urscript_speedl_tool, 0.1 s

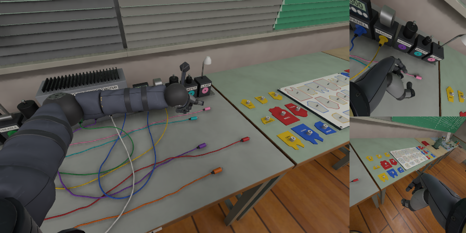R 488 206 144, -20 97 16, 64 0 76, 13, tips 15 27 125, 15 67 126, 7 43 74, -10 40 66, -22 39 60. L 94 416 535, 77 54 34, 61 -46 -65, 16, tips 17 -24 106, 17 -67 108, 6 -43 75, -10 -40 66, -22 -39 59. Base. Head 20 43. Camera 1296, 0 68 74, 100 0 0

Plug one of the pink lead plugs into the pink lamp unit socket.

speedl(in_tool([0.000, 0.000, 0.000, 0.00, 0.00, 0.00]), a=5) # right
rq_move(220) # right
set_thumb([0.000, 0.000, 0.000]) # right
set_index([0.000, 0.000, 0.000]) # right
set_middle([0.000, 0.000, 0.000]) # right
set_ring([0.000, 0.000, 0.000]) # right
set_little([0.000, 0.000, 0.000]) # right
speedl(in_tool([0.030, -0.018, 0.101, 0.07, -0.40, 0.55]), a=5) # left
rq_move(219) # left
set_thumb([0.000, 0.000, 0.000]) # left
set_index([0.000, 0.000, 0.000]) # left
set_middle([0.000, 0.000, -0.011]) # left
set_ring([0.000, 0.000, 0.000]) # left
set_little([0.000, 0.000, 0.000]) # left
set_base([0.000, 0.000, 0.00])
set_head([0.00, 0.00])
